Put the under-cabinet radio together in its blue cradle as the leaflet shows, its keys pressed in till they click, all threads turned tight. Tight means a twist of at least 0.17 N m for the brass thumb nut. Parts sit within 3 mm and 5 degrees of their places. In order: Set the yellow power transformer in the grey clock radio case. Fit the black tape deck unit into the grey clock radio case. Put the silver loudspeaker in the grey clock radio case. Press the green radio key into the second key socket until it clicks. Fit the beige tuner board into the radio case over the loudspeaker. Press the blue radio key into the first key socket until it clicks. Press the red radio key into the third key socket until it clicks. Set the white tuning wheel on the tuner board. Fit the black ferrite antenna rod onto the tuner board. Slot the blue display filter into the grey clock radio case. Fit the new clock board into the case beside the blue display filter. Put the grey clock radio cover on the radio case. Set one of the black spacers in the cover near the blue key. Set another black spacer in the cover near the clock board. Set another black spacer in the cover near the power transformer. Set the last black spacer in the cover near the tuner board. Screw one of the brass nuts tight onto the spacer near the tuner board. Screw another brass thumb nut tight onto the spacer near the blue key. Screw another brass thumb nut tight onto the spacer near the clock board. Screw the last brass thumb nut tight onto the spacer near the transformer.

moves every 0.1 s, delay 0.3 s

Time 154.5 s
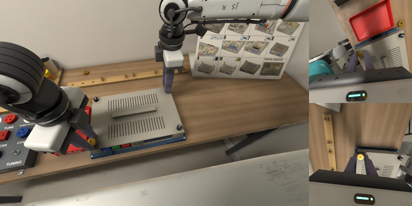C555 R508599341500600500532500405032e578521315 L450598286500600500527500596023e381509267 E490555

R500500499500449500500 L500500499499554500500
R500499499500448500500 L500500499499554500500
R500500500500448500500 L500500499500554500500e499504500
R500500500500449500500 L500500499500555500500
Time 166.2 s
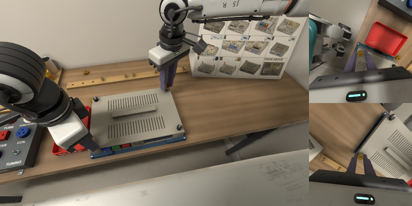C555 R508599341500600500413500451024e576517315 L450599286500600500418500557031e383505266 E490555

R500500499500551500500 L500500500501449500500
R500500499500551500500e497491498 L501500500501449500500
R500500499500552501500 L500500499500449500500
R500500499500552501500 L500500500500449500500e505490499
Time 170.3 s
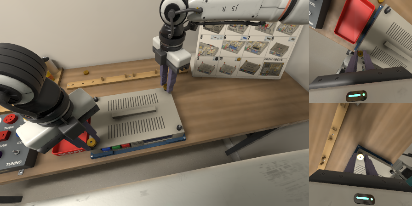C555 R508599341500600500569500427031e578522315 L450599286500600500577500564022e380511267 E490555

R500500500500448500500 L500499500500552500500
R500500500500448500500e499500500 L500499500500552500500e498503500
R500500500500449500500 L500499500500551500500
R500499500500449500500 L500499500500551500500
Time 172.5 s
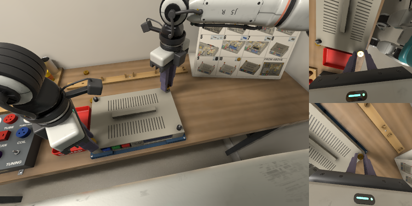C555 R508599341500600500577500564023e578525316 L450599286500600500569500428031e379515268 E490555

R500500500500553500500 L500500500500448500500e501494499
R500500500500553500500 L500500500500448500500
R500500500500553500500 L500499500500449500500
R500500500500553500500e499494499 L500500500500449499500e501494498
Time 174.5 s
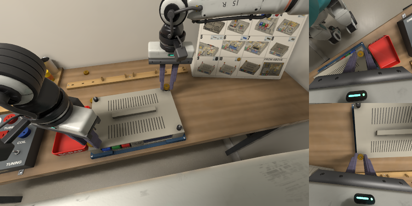C555 R508599341500600500402500519024e576515315 L450599286500600500400500503031e383503266 E490555

L500499500500449500500
L500500500499449500500e505491499
L500500500500449500500
L500500500500452500500
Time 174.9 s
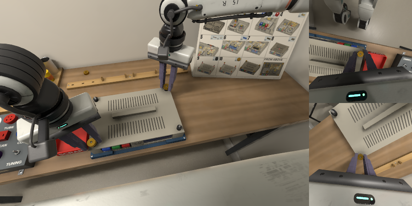C555 R508599341500600500411500545023e576515314 L450599286500600500427500432031e385500266 E490555

L500500500500470500500
L500500500
hold
L500500500500500500469
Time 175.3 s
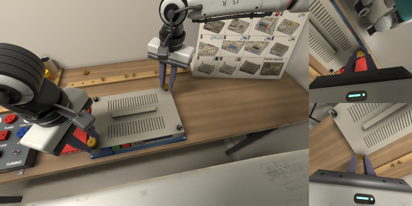C555 R508599341500600500411500545023e576515314 L450599286500600500483500401031e386497265 E490555

hold
hold
hold
hold
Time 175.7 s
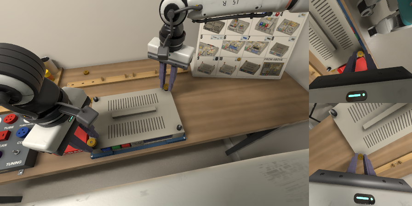C555 R508599341500600500411500545023e576515314 L450599286500600500485500401023e386497265 E490555

hold
R500500500500518500500e498494499 L500501499500522500500
R500500500500533500500 L500501499500540500500
R500500500500525500500 L500501499500528500500
R501500500500510500500 L500501499500510500500
hold
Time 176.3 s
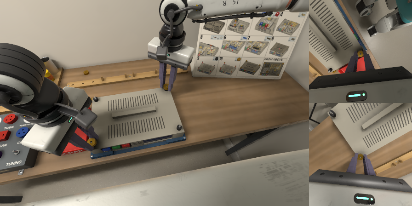C555 R508599341500600500419500559023e575513314 L450599286500600500463500407022e386499265 E490555

hold
R501500500500501499511 L500501499500521500500
L500501499500543500500e498505501
L500501499500550500500
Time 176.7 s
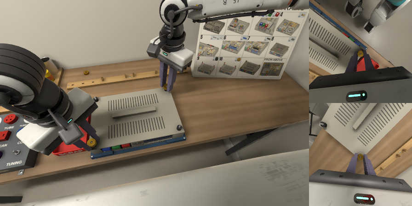C555 R508599341499600500429500570024e575513314 L450599286500600500448500415022e385499265 E490555

R501499500500501500500 L500501499500550500500
R499499500 L500501499500550500500
L500500499500551500500e498504500
L500500499500551500500
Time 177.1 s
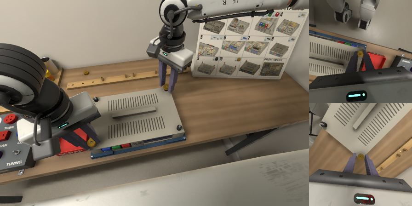C555 R508599341500600500429500571035e575513314 L450599286500600500413500451022e384501266 E490555

L500500499500551500500
L500500499500551500500
L500500499500551500500e500506502
L500500499500550500500
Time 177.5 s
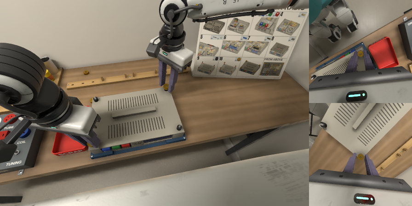C555 R508599341500600500430500571035e575513314 L450599286500600500406500535022e382505266 E490555

L500500499500550500500
L500500499500551500500e499504501
L500500499500551500500
L500500499500550500500
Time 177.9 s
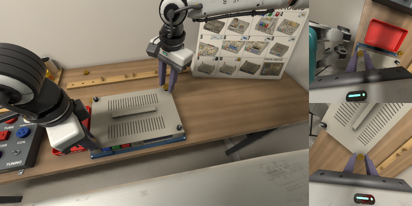C555 R508599341500600500430500571035e575513314 L450599286500600500457500590022e381508267 E490555

L500500499500551500500e499505501
L500500499500552500500
L500500499500552500500
L500500499500552500500e499504500
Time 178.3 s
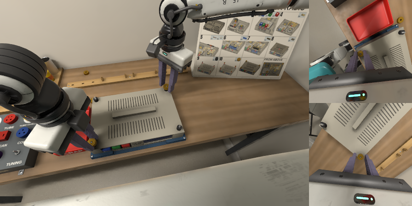C555 R508599341500600500429500571035e575513314 L450599286500600500522500597022e381510267 E490555

L499500500500549500500
L499500500500531501500
hold
hold
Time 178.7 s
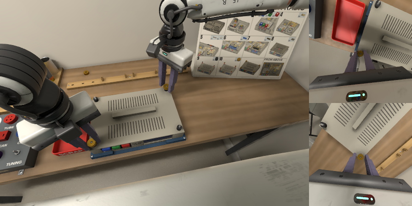C555 R508599341500600500429500571035e575513314 L450599286500600500588500547024e380512267 E490555

hold
L500500500499517500500
L500500500499532500500e500502501
L500500500500524500500
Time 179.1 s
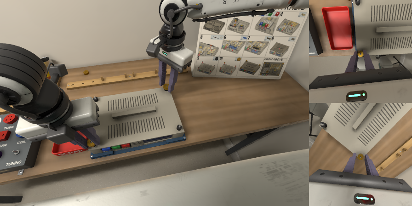C555 R508599341500600500429500571035e575513314 L450599286500600501595500530023e380512267 E490555

hold
hold
L500500500500502500511
hold
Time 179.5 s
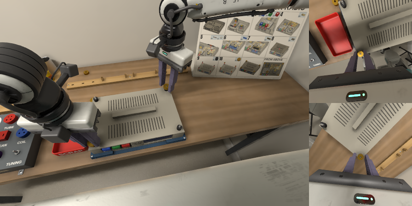C555 R508599341500600500429500571035e575513314 L450599286500600500600500501023e380513267 E490555

hold
hold
R500498500
R500489500
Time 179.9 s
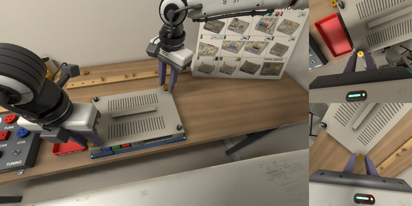C555 R508599341500600500429500571035e575513314 L450599286500600500600500499034e380513267 E490555

R498478500500499500505
R489475500501493501500
R480478499501487502500
R475489499502484502500
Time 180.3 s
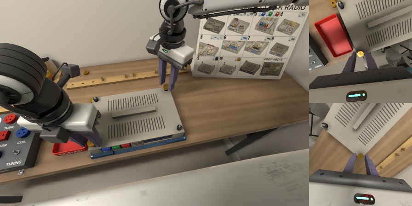C555 R507594341500600500429500570035e575511313 L450599286500600500600500499034e380513267 E490555

R472499499503482503500 L500498500
R471504499503481503500 L499489500
R472504499503481503500 L497479503500499500500
R472504499503482502500 L489475516501497500500
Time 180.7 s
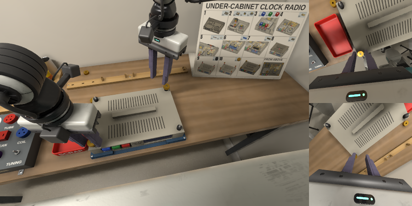C555 R497589341496600503415495552040e570509314 L450599286500600500600500499034e380513267 E490555

R471504499503482502500 L480478529502495501500
R471504500504482502500 L473489538502494501500e495499491
R472505499504482502500 L470500543502494501500e495502494
R472504499504482502500 L469505545503493501500
